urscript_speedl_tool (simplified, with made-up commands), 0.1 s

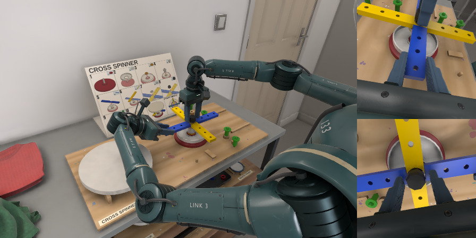R 70 472 754, 0 100 -1, -80 -1 -60, 43. L -23 494 690, 75 44 49, 55 -1 -83, 30. Base. Camera 588, 2 54 84, 100 -3 0

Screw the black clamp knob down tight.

right: speedl(in_tool([0.000, 0.000, 0.000, 0.00, 0.00, 0.00]), a=5)
right: rq_move(249)
left: speedl(in_tool([0.000, 0.000, 0.000, 0.00, 0.00, 0.00]), a=5)
left: rq_move(195)
set_base([0.000, 0.000, 0.00])
